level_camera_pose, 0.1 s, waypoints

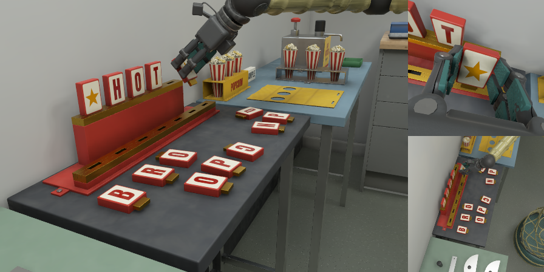R -45 157 930, -64 69 34, 46 0 89, 49. Camera 320, -1 35 94, 100 2 0
R489539483436569534546500589049

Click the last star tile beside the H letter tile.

R484536488423550540546500589039
